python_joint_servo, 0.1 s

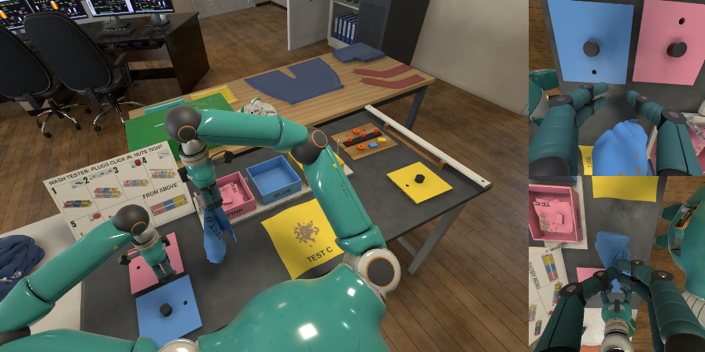R joints 155 35 -64 76 123 -114 -98, 386 50 329, 0 1 -100, -99 -10 0, 0, tips 0 -7 143, 12 7 145, -12 7 145. L joints 141 92 -83 129 -61 94 69, 378 229 141, 0 0 -100, 100 1 0, 26, tips 0 22 145, 12 -20 146, -12 -20 146. Torso joints 336. Base. Camera -85 67 850, 66 -24 -71, -42 -90 -9
right.servo_j([2.707, 0.606, -1.120, 1.320, 2.153, -1.992, -1.717])
right.gripper.move(0.000)
right.move_thumb(0.000, -0.007, 0.143)
right.move_index(0.012, 0.007, 0.145)
right.move_middle(-0.012, 0.007, 0.145)
left.servo_j([2.457, 1.602, -1.440, 2.253, -1.067, 1.638, 1.203])
left.gripper.move(0.026)
left.move_thumb(0.000, 0.022, 0.145)
left.move_index(0.012, -0.020, 0.146)
left.move_middle(-0.012, -0.020, 0.146)
torso.move(0.336)
base.move(0.000, 0.000, 0.000)

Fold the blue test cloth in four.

right.move_thumb(0.000, -0.002, 0.141)
right.move_index(0.012, 0.003, 0.143)
right.move_middle(-0.012, 0.003, 0.143)
left.move_index(0.012, -0.021, 0.146)
left.move_middle(-0.012, -0.021, 0.146)
